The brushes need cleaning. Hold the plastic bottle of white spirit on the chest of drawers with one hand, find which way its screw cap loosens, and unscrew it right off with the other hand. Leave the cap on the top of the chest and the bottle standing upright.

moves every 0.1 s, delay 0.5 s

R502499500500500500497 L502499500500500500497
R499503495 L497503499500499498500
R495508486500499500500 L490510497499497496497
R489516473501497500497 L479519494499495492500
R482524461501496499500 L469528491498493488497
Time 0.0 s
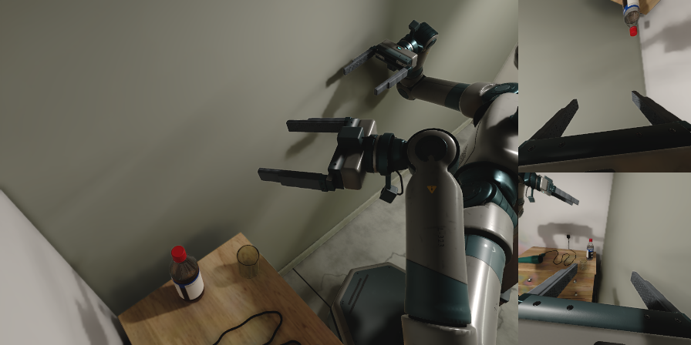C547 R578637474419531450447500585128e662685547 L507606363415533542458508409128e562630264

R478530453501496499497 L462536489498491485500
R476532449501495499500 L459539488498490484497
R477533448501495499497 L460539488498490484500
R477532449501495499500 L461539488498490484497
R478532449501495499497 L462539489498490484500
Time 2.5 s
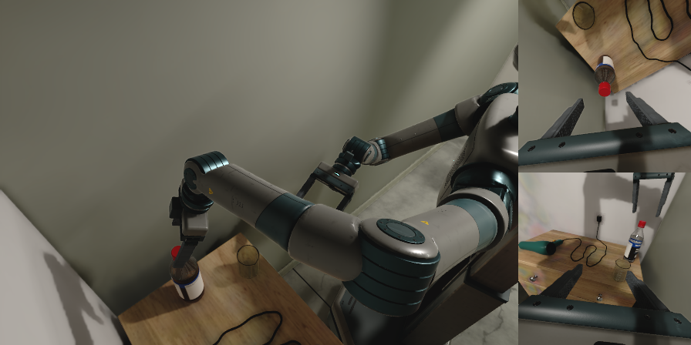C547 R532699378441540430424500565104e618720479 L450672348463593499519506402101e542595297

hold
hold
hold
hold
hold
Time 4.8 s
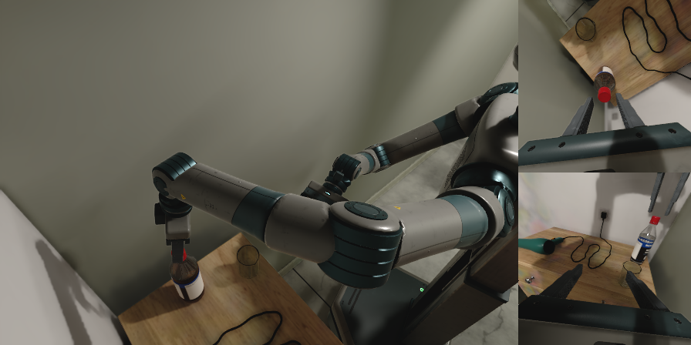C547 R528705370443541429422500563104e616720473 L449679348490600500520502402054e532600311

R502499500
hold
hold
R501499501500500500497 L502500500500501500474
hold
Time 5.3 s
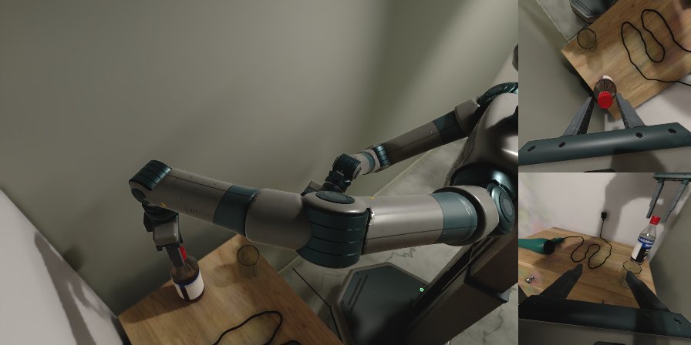C547 R528705370443541429422500562104e616720473 L449684349500600500520500402054e528604316

hold
R502499500500500500497 L502499500
L502495500
R502499500500500500497 L503491499
L510486495500501500500
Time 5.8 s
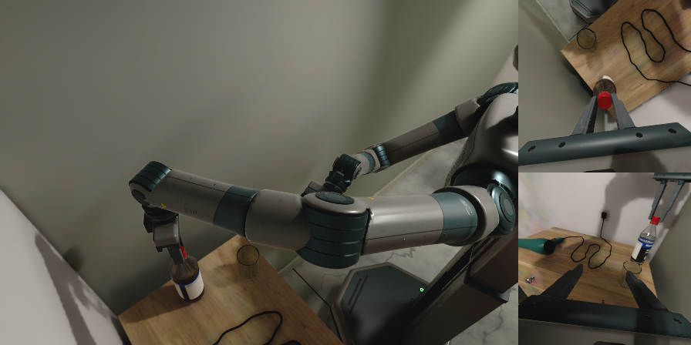C547 R528705370443541429422500562101e616720473 L449684349500600500519500402033e528604316

R502498500500500500497 L521481490500503501500
L536481482500506501500
R503498499 L549482475500509500500
R500499496 L557488471500511499500
R495501492 L560493471500511499500
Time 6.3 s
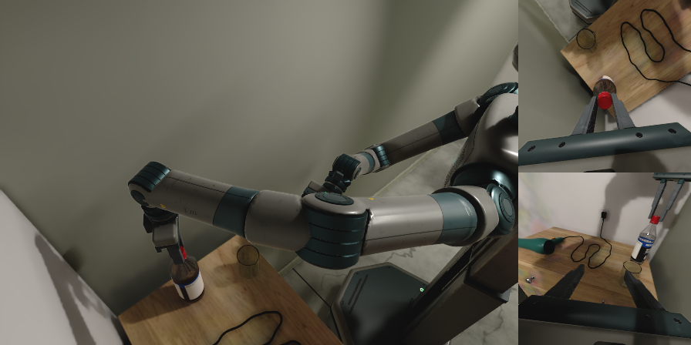C547 R528705370443541429422500562095e616720473 L449683348501600500519500402033e528603315

R488502485500500501500 L561496478500511499500
R483503479 L563497487500511499500e531523451
R480502474499500501500 L565497499500512499500e526524460
R479502473e484489475 L565498509500512499500e520524469
R478501472e479481482 L563498520500512499500
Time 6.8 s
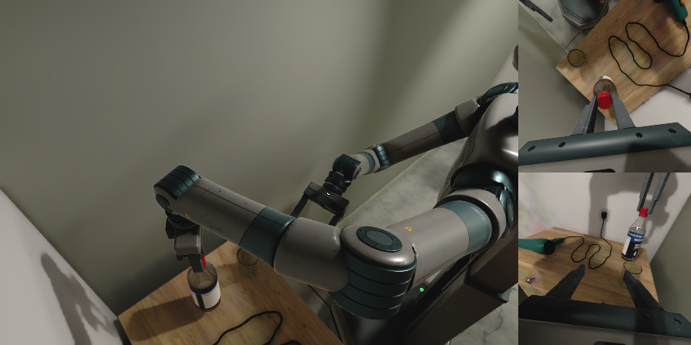C547 R527705368443541429422500562092e615720472 L470678337499600500505500400033e541603293

R478501471e473472490 L560498528500512499500
R477500471e470464494 L556498535500514499500
R478500472499501501500e470462494 L550498536500515499500
R481499476e473464494 L536498527500516499500
R486499482e479470495 L521497516500515499500
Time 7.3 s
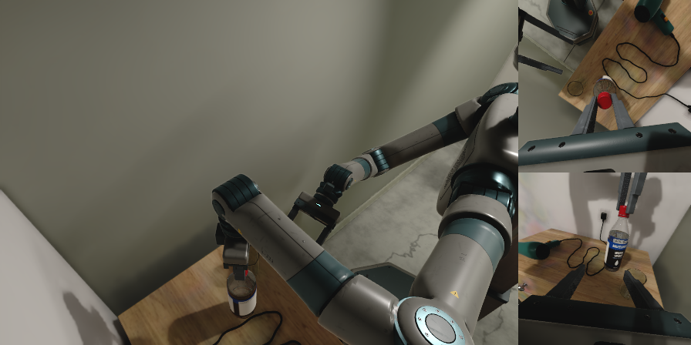C547 R517706357443540428422500562092e609716463 L496679339499600500488500401033e553613275

R492498489e486479496
L504496502500505500500
hold
R503498500
hold
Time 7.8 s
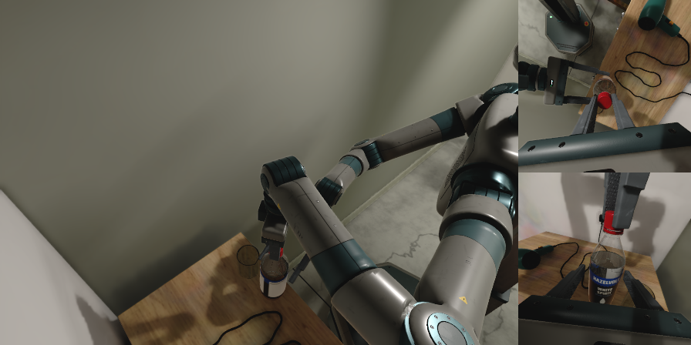C547 R509707347442539428422500563092e598702461 L511679350500600500469500405033e553612275

hold
hold
R502502500500500500497 L502500501
R502505500 L502503501
R502507500 L503505501
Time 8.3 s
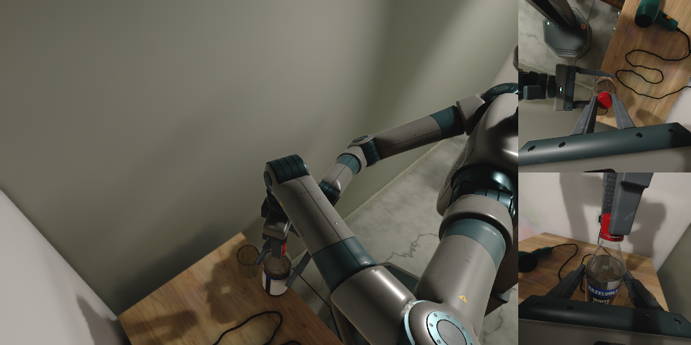C547 R508707345442539428422500563092e596699461 L512679350500600500464500407033e553611276

R502507501500500500497 L502505501
R502506501 L502504501
R502506501500500500497 L502503500
R502504501 L502502500
R502503500500500501497 L503502500
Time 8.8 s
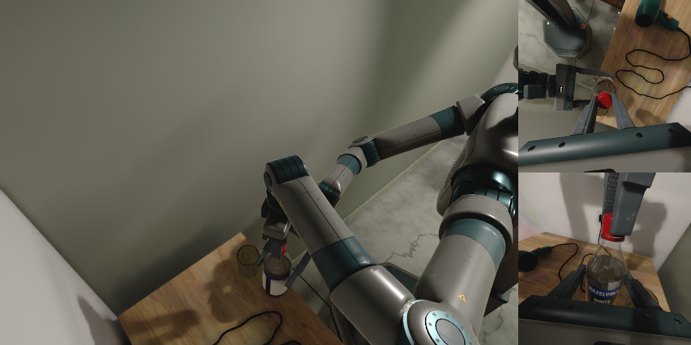C547 R508708345442539428422500563089e597700460 L512681350500600500464500407033e553611276

R502502500
R502501500500500500497 L502499501
R502500501 L502498501
R502499501500500500497 L502498501500499500500
L502498501500492500500
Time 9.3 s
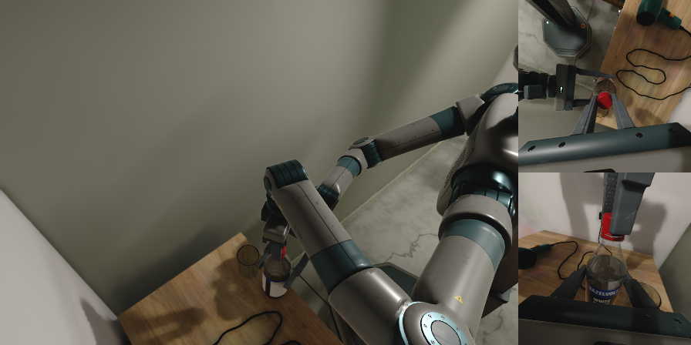C547 R508711345442539428422500563080e598701460 L512684350500600500464500407033e552613275

L502498500500482500500
R502499500500500500497 L502498500500469500500
L502498500500459500500
L502498500500448500500
R502499500500500500497 L502498500500440500500
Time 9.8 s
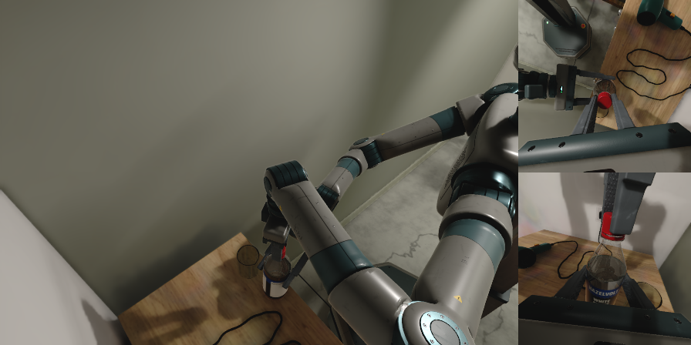C547 R508712345442539428422500563075e598702460 L512684350500600500466500406033e552612276

L502498501500435500500
L502498500500433500500
L502498500500432500500
L502498500500432500500
L502498500500432500500
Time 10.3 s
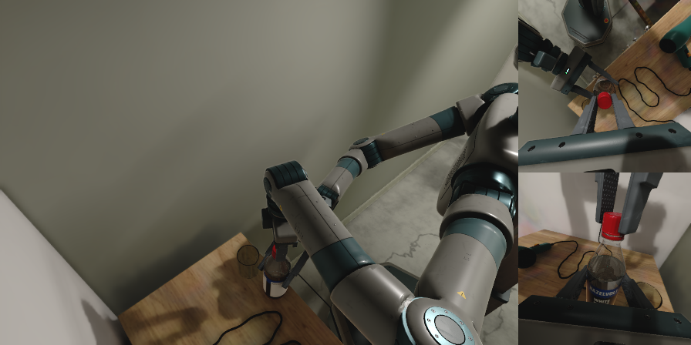C547 R508712345442539428422500563071e598701460 L512684350500600500528500404033e553609276

L502498500500432500500
L502498500500431499500
L502498500500431499500
R501499501 L503498500500432499500
L503498500500432499500
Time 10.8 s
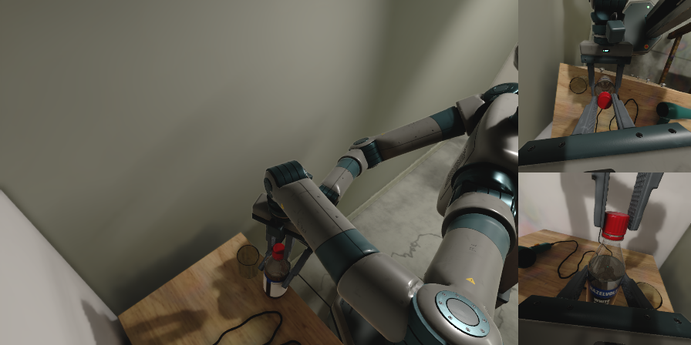C547 R508712345442539428422500563070e598701460 L512684350500600501598501480033e555602278

L503498500500432499500
L503498500500432499500
L503498500500432499500
L503498500500432499500e505470524
L503498500500432499500
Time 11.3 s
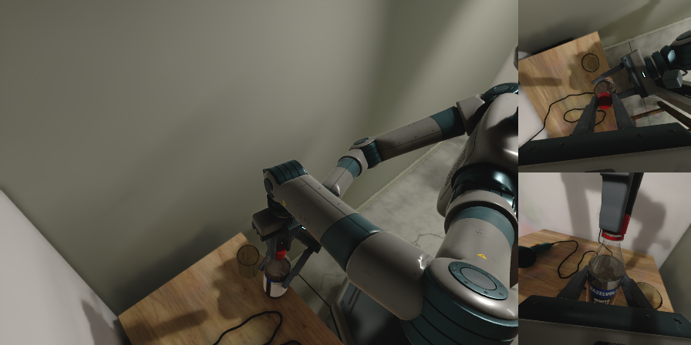C547 R508712345442539428422500563071e598701460 L512683350499600500576500565033e558591282

L503498501500432499500
L503498501501432499500e505469532
L503498501501432500500
L503498501501434500500
L503498501500436500500e502482526
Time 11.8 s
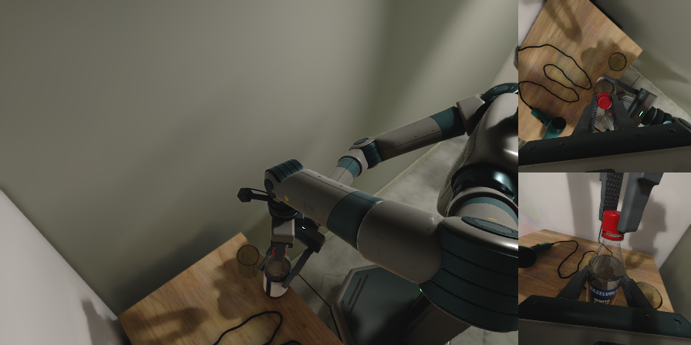C547 R508712345442539428422500562071e598701460 L512683350499600500486500599033e561578291

L503498501500443500500e499496508
L502497501501451500500e496508493
L502496500501467500500e496513485
L502495500e496513486
L503495500e496511491
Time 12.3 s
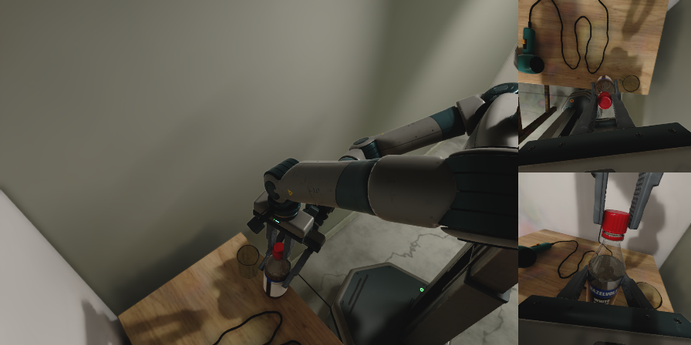C547 R508712345442539428422500563071e598701460 L512683350500600500410500543033e564565305

L502496501500498500500
hold
L502498501
hold
hold
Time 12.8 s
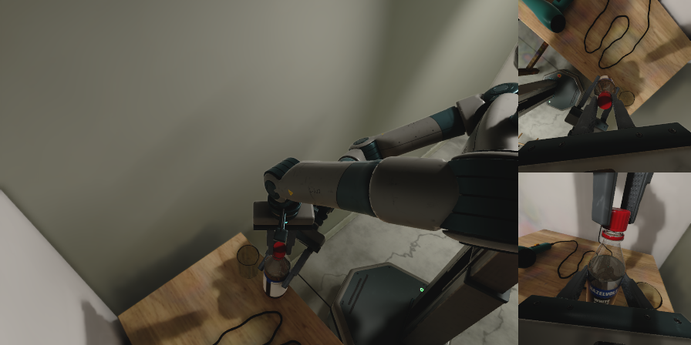C547 R508712345442539428422500563071e598701460 L512682350500600500400500498033e564568301

L502489501e499506492
L499480499500501500500e501511485
L488478493500503500500e497516483
L474483485500507500500e490519486
L460491478500510500500e482523490
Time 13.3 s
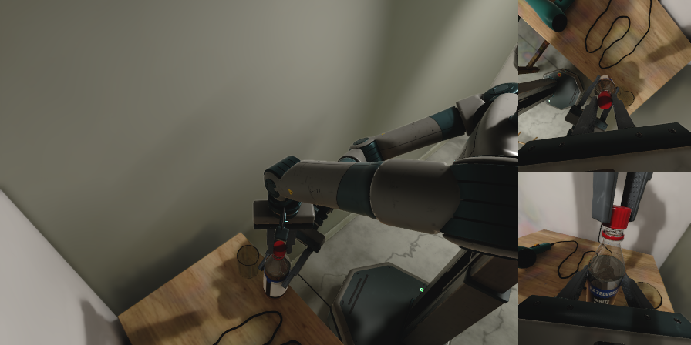C547 R508712345442539428422500563071e598702460 L512682350500600500400500498033e564568300

L450496474500512500500e477526493
L446502472500512500500e474529496
L446507470499512501500e472530499
L448515471499513501500e470532502
L451524473499513501500e469533504
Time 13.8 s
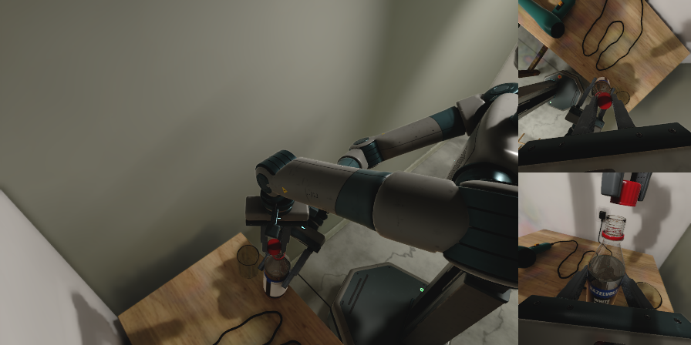C547 R508712345442539428422500563070e598701460 L504675346500600500400500504033e563574294

L455533475500513501500e468535505
L459540478500513502500
L463547480500513502500
L467551482500513502500
L470554483500513501500
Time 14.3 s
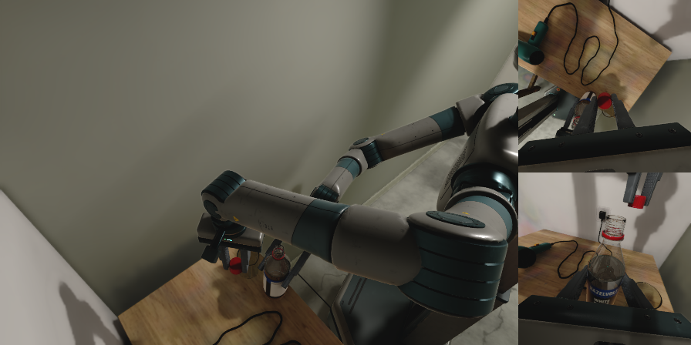C547 R508712345442539428422500563070e598702460 L481679334501600500403501523033e552587293

L473555485500513501500
L476557487500513501500
L478558489500513502500e474536520
L482556490500513502500e475535521
L485553492500512502500
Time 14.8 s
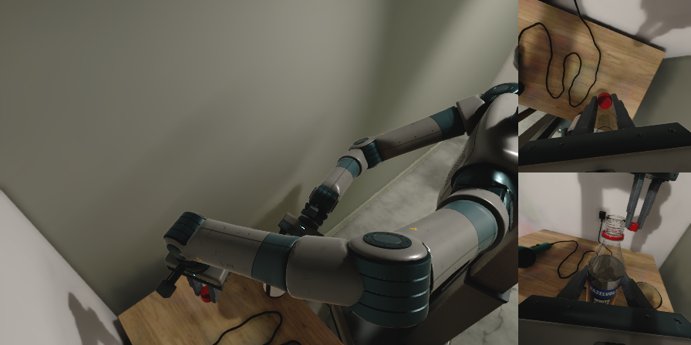C547 R508712345442539428422500563070e598701460 L465699325501600500409501541033e539602295

L490547495500510501500
L493542496500508501500
L497534498
L499527499
L501520501e489512517
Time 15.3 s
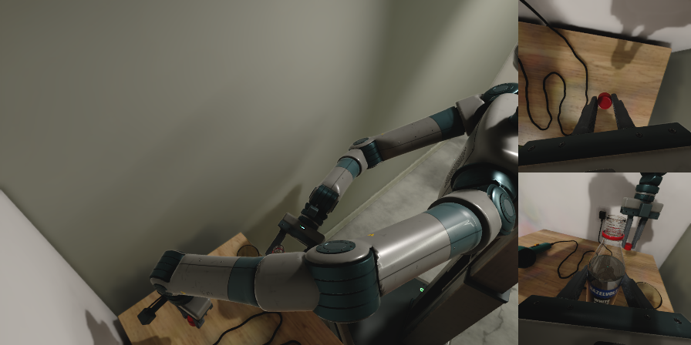C547 R508712345442539428422500563070e598702460 L455726320501600500419501559033e530617302

L501513501e488504522
L501506501e491500519
L501502500
L502502499
hold
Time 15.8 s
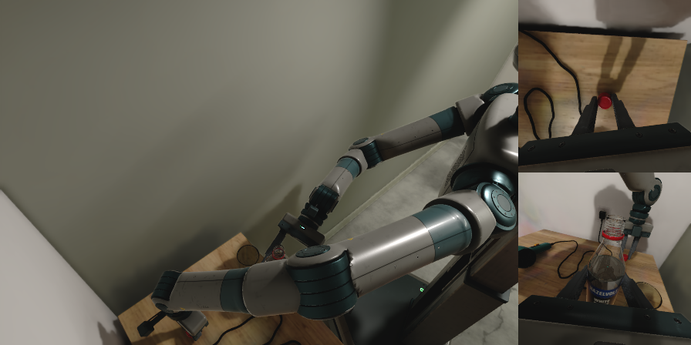C547 R508712345442539428422500563070e598702460 L453740319500600500422500563033e525626306

hold
L502503499499500500515
L502502499
hold
L502496501
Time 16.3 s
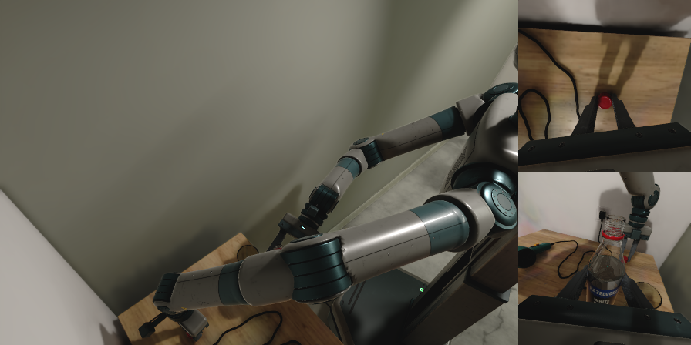C547 R508712345442539428422500563070e598701460 L453740319500600500422500563033e524625311

L503486501
L504474501500500501500
L506458502498501503500
L509445504495503506500
L513437505492504508500e519443499
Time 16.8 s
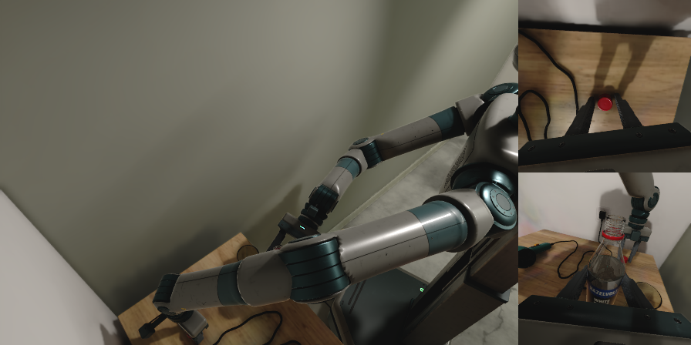C547 R508712345442539428422500563070e598702460 L453741319501600500422501563048e523625311

L516435507491504508500e522439504
L520436508491504508500e524439509
L522437509491504508500e526440512
L525438510492504508500
L527439511492504508500e532450505
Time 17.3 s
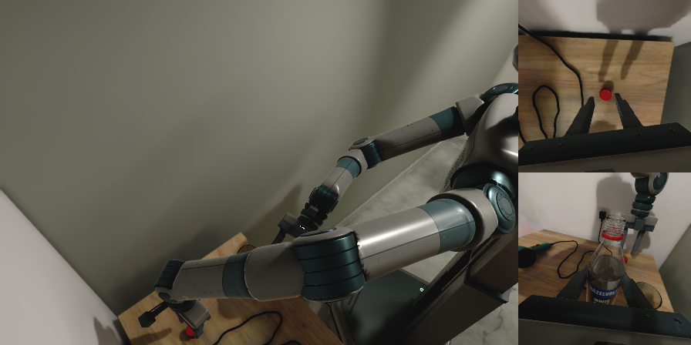C547 R508712345442539428422500563070e598702460 L455724320495600496424499565048e529610307

L530442513492504507500e533462493
L533445515491504507500e533473483
L537449518491504508500e531482477
L541454521491504508500e529489475
L546461524491504508500e523496475
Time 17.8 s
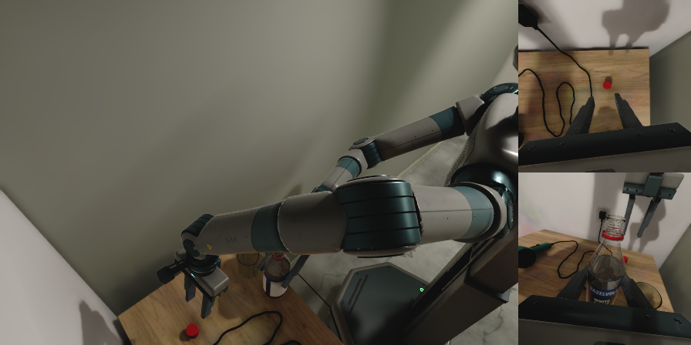C547 R508712345442539428422500563070e598701460 L463698324481597484428498570048e542583311

L549468526492504508500e517501478
L552478528492504509500e511497490
L555487529492504509500e503498499
L556498530492504508500e492502507
L554507529492503507500e483505514
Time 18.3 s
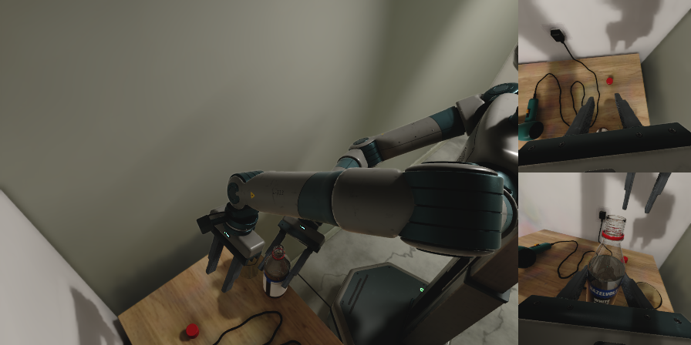C547 R508712345442539428422500563071e598702460 L481676333468591473434499575048e557573302

L545518524
L535526518497501502500e473513517
L522527511e472522507
L513524505e476523501
L506515502
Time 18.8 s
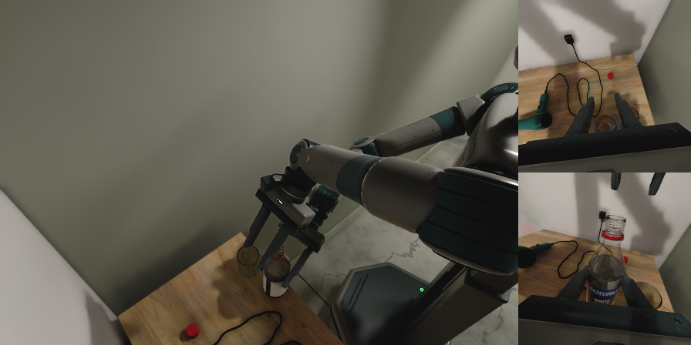C547 R508712345442539428422500563070e598701460 L503673345454582464438499578048e559572300

hold
hold
hold
hold
hold
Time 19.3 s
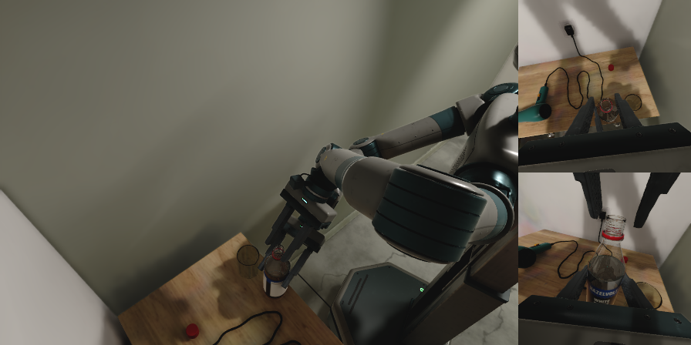C547 R508712345442539428422500563070e598701460 L510682349453581463438500579048e549579305

R502498500500500500534 L502499501501500500475
hold
hold
R503498501 L502499501
R507495507 L502495501
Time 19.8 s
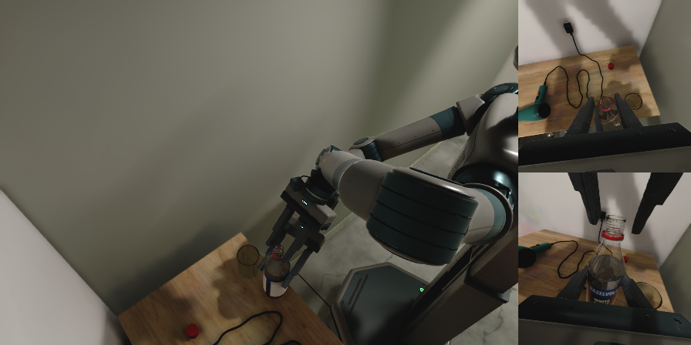C547 R508712345442539428422500563070e598701460 L510683349454581463438500579048e549579305

R513491514 L501490500
R521486525 L497485495500499500500
R528481532 L490482489500497501500
R533479537 L480483478500495501500
R533478538e511502541 L471486469500493501500
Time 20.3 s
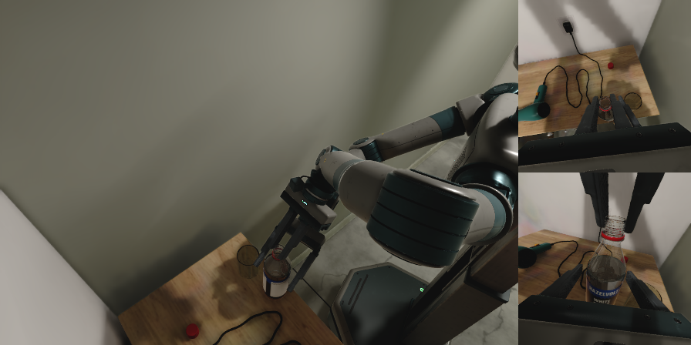C547 R508712346443539428422500563104e598702461 L510683349454581464438500579027e549579305

R530480535e510499538 L464491463500492501500
R526483529e509498532 L460494463499492501500
R520487522e507498524 L456496470499492501500
R515490517 L452496480499491501500
R510493510 L449496493500491501500
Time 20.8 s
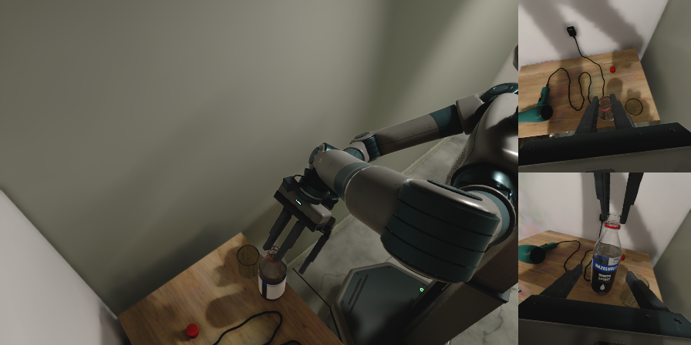C547 R520704360442539429422500563104e602705474 L502678341457582462434500575028e553580297

L448496504500492501500
R503498502 L448496513500492502500
L450496520500492502500
L452496525499492502500
L454498528499493501500
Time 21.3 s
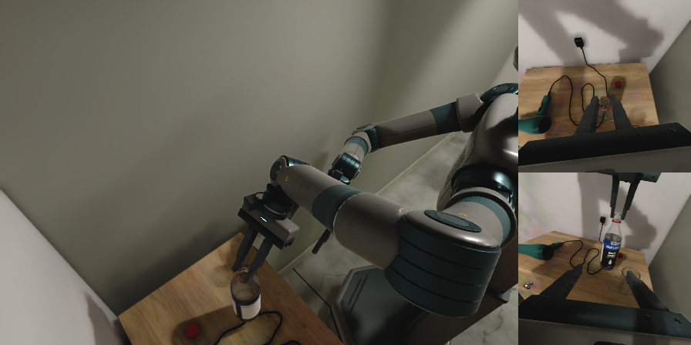C547 R526699368442539428422500563104e606704485 L482677331463582456424501565028e551585295

L457500527500493501500
L461503525500494501500e471520544
L469506521500495502500e474525533
L477508516500496501500e478524526
L486509510500498501500
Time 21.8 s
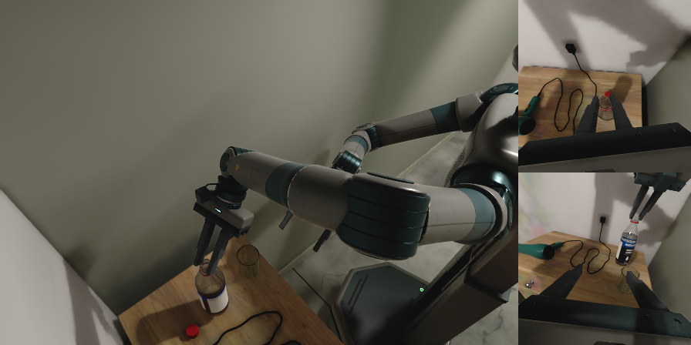C547 R526699369442539428422500563104e606704485 L462678338468582452417501556028e538586315

L493507506
L499504504
hold
L502498502
hold
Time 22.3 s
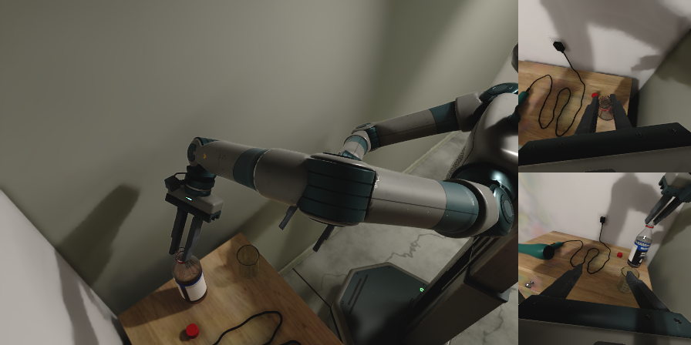C547 R526699369442539428422500563104e606704485 L449682346472582450413500550028e529594328

hold
hold
L502500500500500501538
hold
hold
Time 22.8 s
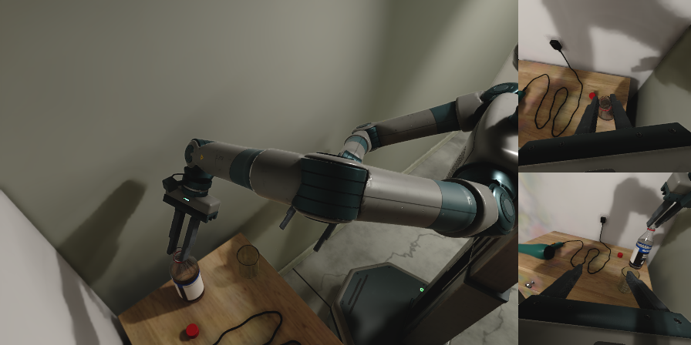C547 R527699369442539428422500563104e606704485 L448683347471581450413500550028e528595329

hold
hold
hold
L503493502
L505483505
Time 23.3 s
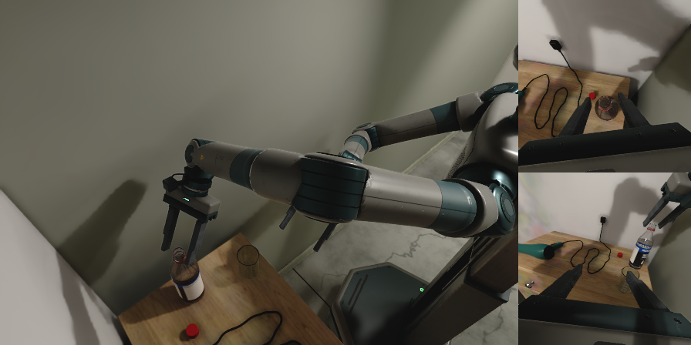C547 R527699369442539428422500563104e606704485 L448683347471581450413500550066e528595329

L507469509
L510455514e506488503
L511451515e505491501
L510456513e504492503
L507469509e502494505
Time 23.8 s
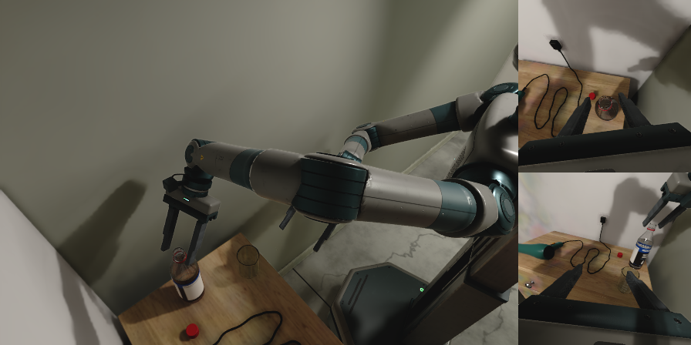C547 R526699368443539428422500563104e606704485 L448681347471581450413500550066e528594329

L504482505
hold
hold
hold
hold
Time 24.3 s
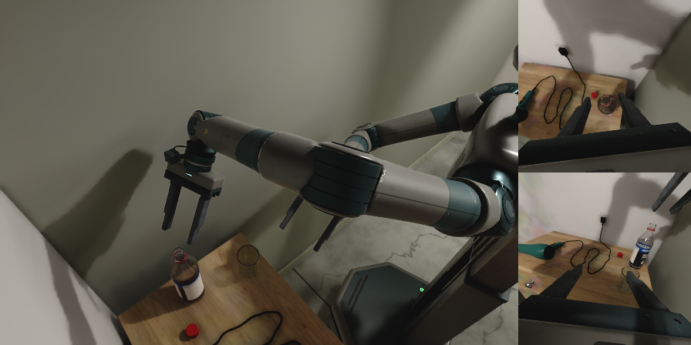C547 R527699369442539428422500563104e605704485 L451665352470581450413499550066e531589329

hold
hold
hold
hold
hold
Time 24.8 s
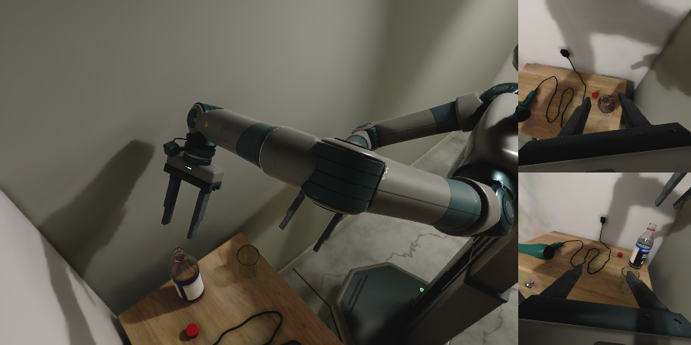C547 R527699368443539428422500563104e605704485 L451663353471581450413500550066e531588329

hold
hold
hold
hold
hold
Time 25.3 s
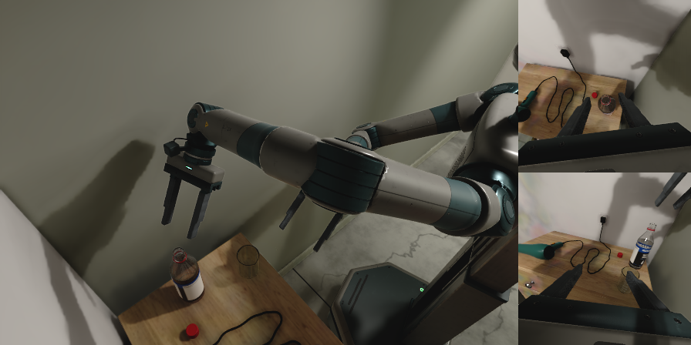C547 R527699369443539428422500563104e606704485 L451663353471581450413500550066e531588329

done
